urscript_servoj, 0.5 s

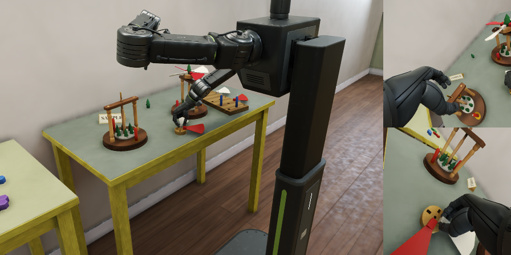R joints 63 17 -103 88 33 -44 57, 471 67 882, -4 2 -100, 76 65 -2, 9, tips 13 27 104, 20 49 105, 6 48 105, -9 36 47, -18 35 43. L joints 106 70 -97 122 73 -68 48, 496 250 1197, 0 0 -100, -99 16 0, 40, tips 13 -13 104, 20 -65 105, 6 -66 106, -9 -34 55, -18 -33 50. Torso joints 856. Base. Camera -509 995 1521, 63 -64 -44, -72 -70 0
servoj([1.0977, 0.2910, -1.7997, 1.5445, 0.5688, -0.7595, 0.9996]) # right
rq_move(228) # right
set_thumb([0.013, 0.027, 0.104]) # right
set_index([0.020, 0.049, 0.105]) # right
set_middle([0.006, 0.048, 0.105]) # right
set_ring([-0.009, 0.036, 0.047]) # right
set_little([-0.018, 0.035, 0.043]) # right
servoj([1.8586, 1.2203, -1.6944, 2.1323, 1.2699, -1.1785, 0.8311]) # left
rq_move(127) # left
set_thumb([0.013, -0.013, 0.104]) # left
set_index([0.020, -0.065, 0.105]) # left
set_middle([0.006, -0.066, 0.106]) # left
set_ring([-0.009, -0.034, 0.055]) # left
set_little([-0.018, -0.033, 0.050]) # left
set_torso([0.856])
set_base([0.000, 0.000, 0.0000])

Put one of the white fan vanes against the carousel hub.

servoj([0.9728, 0.2523, -1.6938, 1.6039, 0.3302, -1.1308, 1.4179]) # right
rq_move(255) # right
set_thumb([0.014, 0.049, 0.096]) # right
set_index([0.018, 0.039, 0.101]) # right
set_middle([0.005, 0.038, 0.100]) # right
servoj([1.8580, 1.2201, -1.6948, 2.1321, 1.2690, -1.1782, 0.8314]) # left
rq_move(128) # left
set_thumb([0.013, -0.012, 0.104]) # left
set_ring([-0.009, -0.034, 0.054]) # left
set_base([0.000, 0.000, -0.0002])
